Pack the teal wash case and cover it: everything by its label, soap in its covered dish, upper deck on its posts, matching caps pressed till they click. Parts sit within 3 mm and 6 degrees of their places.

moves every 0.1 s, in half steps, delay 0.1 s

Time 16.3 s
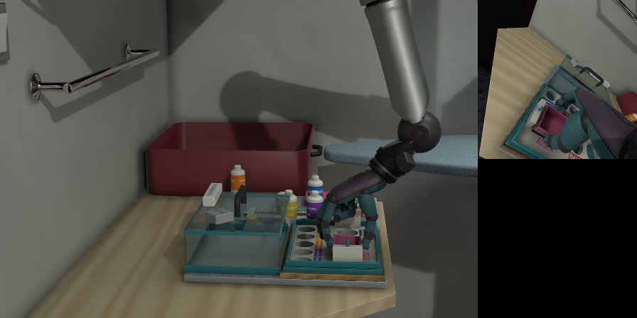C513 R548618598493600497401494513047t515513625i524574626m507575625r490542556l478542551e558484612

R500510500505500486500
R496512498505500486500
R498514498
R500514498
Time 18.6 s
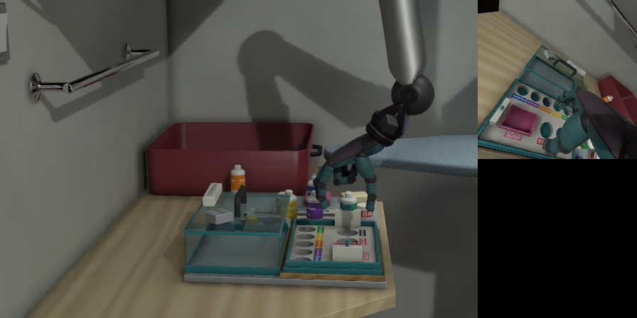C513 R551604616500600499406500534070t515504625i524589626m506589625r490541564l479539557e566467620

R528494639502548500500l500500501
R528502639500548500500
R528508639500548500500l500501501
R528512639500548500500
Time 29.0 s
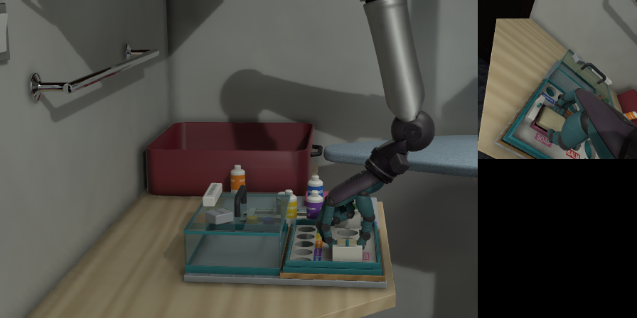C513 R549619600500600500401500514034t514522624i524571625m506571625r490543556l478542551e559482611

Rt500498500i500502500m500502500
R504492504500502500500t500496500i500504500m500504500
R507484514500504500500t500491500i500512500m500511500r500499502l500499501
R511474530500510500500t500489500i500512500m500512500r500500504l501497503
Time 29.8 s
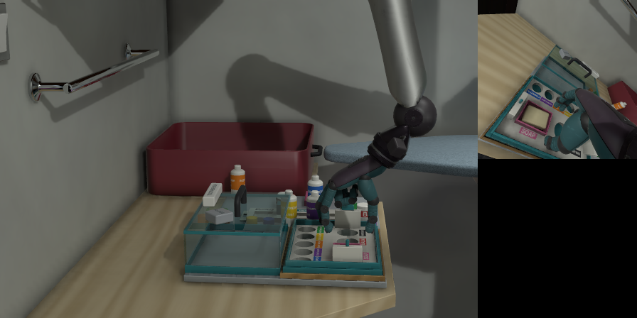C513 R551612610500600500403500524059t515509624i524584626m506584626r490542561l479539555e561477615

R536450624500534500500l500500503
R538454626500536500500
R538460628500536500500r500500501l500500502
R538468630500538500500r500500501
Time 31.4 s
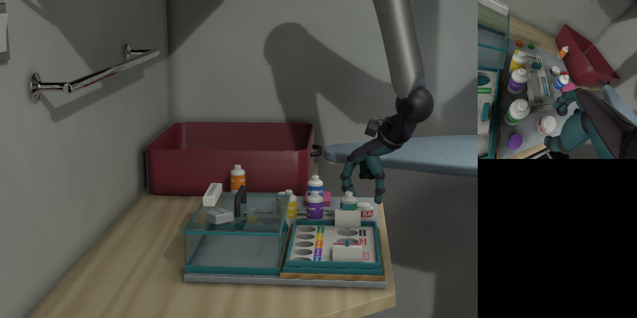C513 R567616669500600499433500574059t515510624i524584626m506584626r490540566l479539559e570479659

hold
R502514500502502500500t500505500i500495500m500495500
R504528500
R504536500t500505500m500495500
R502536500t500504500i500495500m500495500
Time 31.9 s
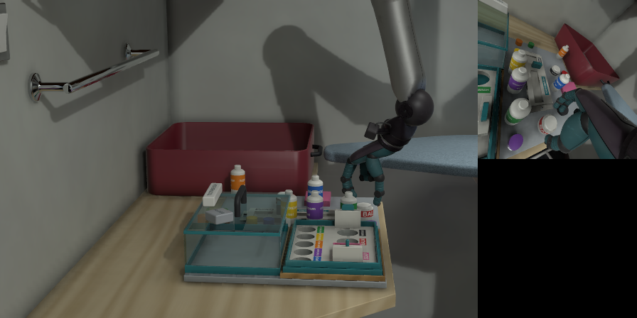C513 R567618669500600500433500574052t515513624i524580626m506580626r490540566l479539559e569482659

R502526500t500504500i500495500m500495500
Rt500504500i500494500m500495500
Rt500504500i500494500m500494500
Rt500504500i500494500m500494500
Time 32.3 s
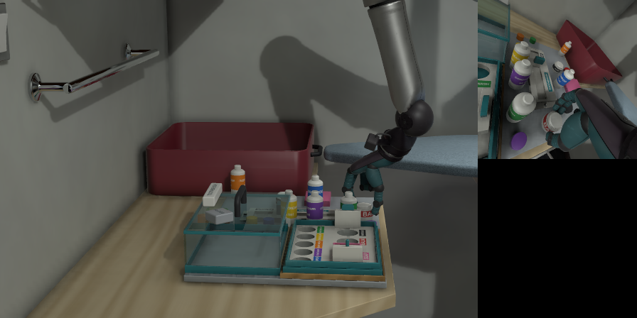C513 R567623669500600500433500575042t515517624i524574626m506575626r490540566l479539559e568487659

Rt500504500i500494500m500494500
Rt500499500i500498500m500494500
Rt500504499i499497499m500498499
Rt501512498i499495498m500496498r500500498l500501498
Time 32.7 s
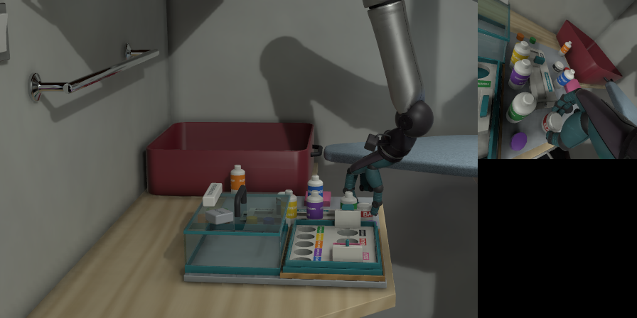C513 R567623669500600500433500575036t515518625i524569626m506568626r490540566l479539559e568487659

Rt501518496i499493498m500495497r500500497l501500497
Rt501514498i499494499m500496498
R502488500i499493499m500495499r500500497l501500497
R502470500r500500497
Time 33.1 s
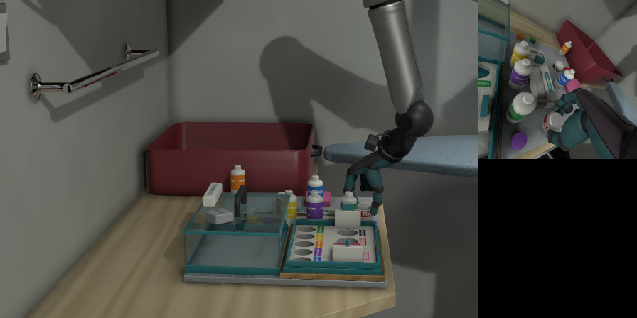C513 R567623669500600500433500575034t515521624i524570626m506569625r490540563l479539557e568487659

R502438498i499492498m500494498l500500498
R500404494t501513497r500500497l500500498
R495384476t501514497l500500498
R488382451m500494498r500501497l500501498
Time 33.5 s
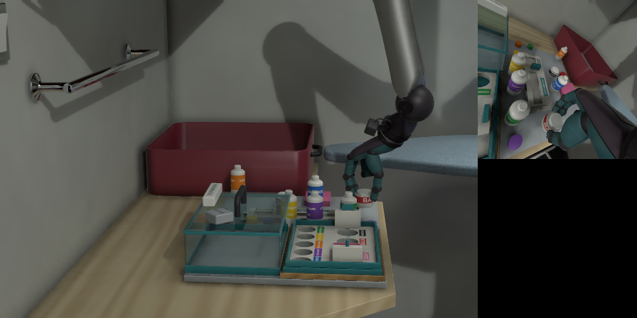C513 R567613669500600500433499575033t515520624i524569625m506569625r490540560l479539554e570478658

R478404419t501515497l500501498
R469436393t501517497i499491498m500493498
R462472376t501518496m500492498r499501498l500501499
R460502368
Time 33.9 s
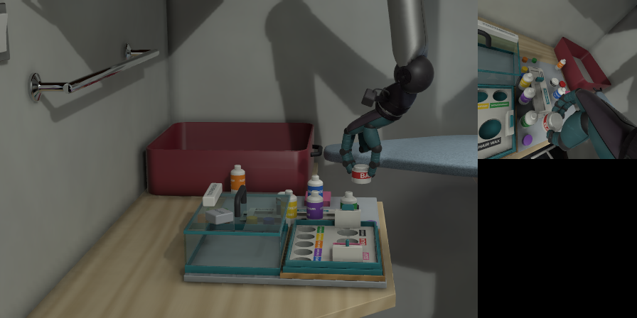C513 R563598656500600501433499575033t515521624i524569625m506569625r491541558l479540552e574461644

R460526368m500492497l500501499
R462546372r500502499
R466562379
R469574387
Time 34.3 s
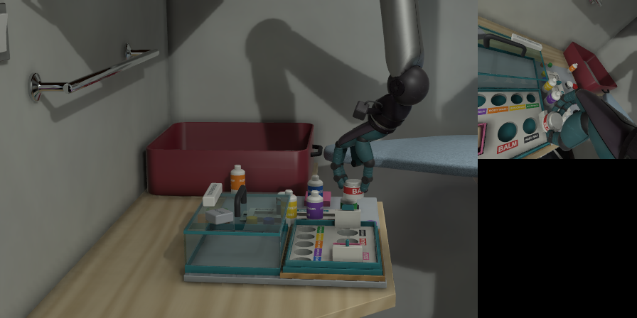C513 R557601638500600501433499575033t515521624i524569625m506569625r490542556l478541551e569463625

R476576409
R485566439
R492548466
R497526486
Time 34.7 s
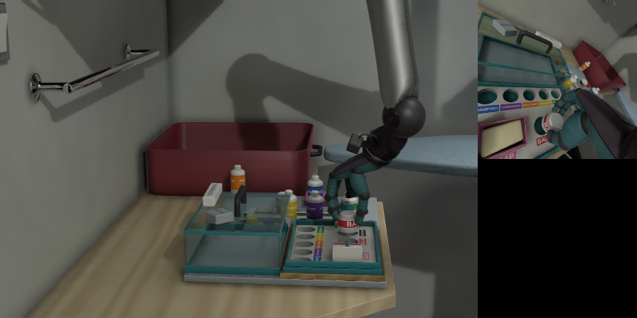C513 R552614621500600501433500575033t515521624i524569625m506569625r490543556l478541551e562475613

hold
R502502500
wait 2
R502500502
R502504502
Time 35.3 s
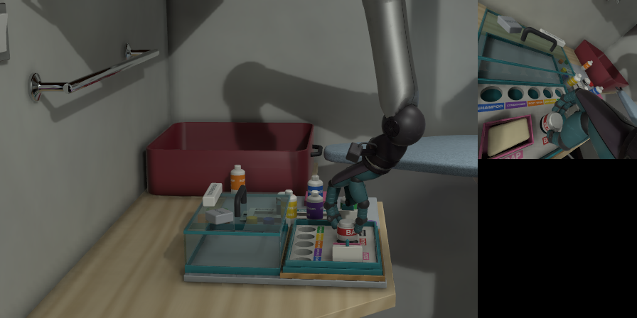C513 R552617620500600501433500575033t515521624i524569625m506569625r490543556l478541551e560479612

R502512502
R502522502
R502526502
R502526502
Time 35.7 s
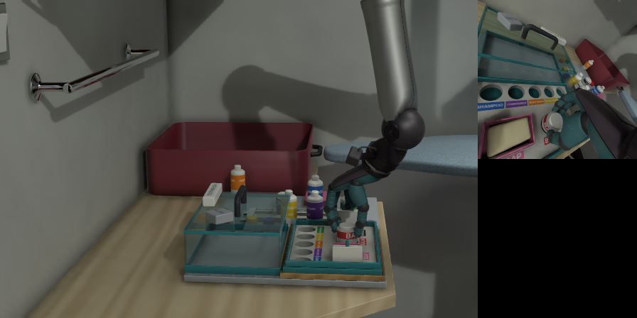C513 R552619620500600501433500574033t515521624i524569625m506569625r490543556l478541551e560481612

hold
R504508502
hold
hold
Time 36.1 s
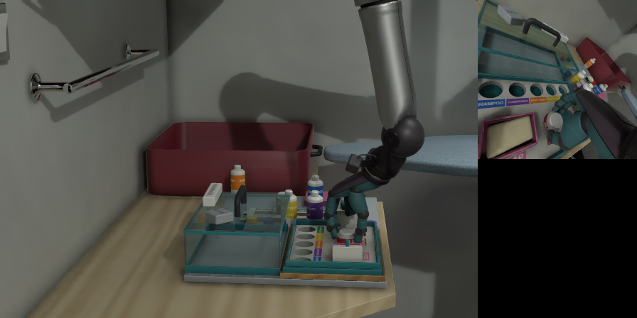C513 R552622620500600500433500575033t515521624i524569625m506569625r490543556l478541551e558485612

hold
Rt501509499i499495499m500496499
R502498500t499500500i500499500m500499500
R502496500t500498500i500502500m500502500
R502492500t500496500i500504500m500504500
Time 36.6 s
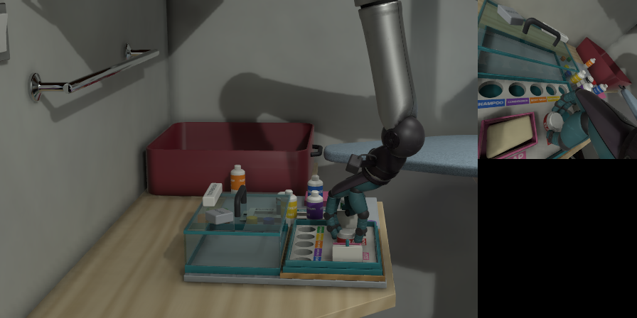C513 R552622620500600500433500575034t515520625i524569626m506569625r490543556l478541551e558485612

R502476502t501494500i500510500m500510500r500499502l500499501
R502454504r500497503l500498505
R497426520500508500500t500498500i500505500m500505500r500498506l500499504
R492406540498516500500t500501500r500499504l500499503
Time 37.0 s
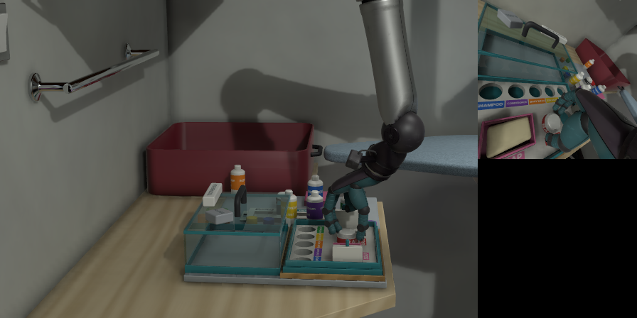C513 R552619620500600501433500574048t515514625i524578626m506577626r490542557l478540552e559481612

R485406569500530500500l501499504
R480420591500540500500r500501504l501499504
R477442605500546500500l501500504
R473460611500550500500r500500502
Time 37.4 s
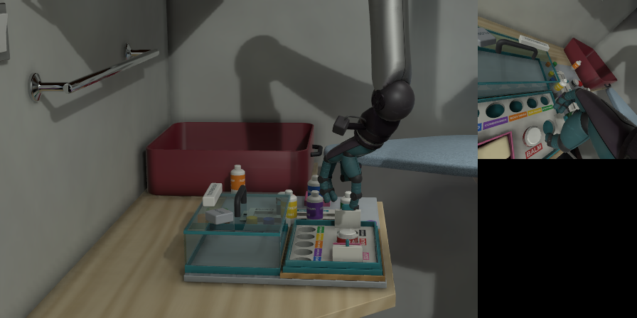C513 R549605629500600500444500583049t515515625i524579626m506578626r490541562l479539557e566466617

R473476613500550500500r500500502
R473486615500550500500r500499501
R473494615500550500500
R473500615500550500500
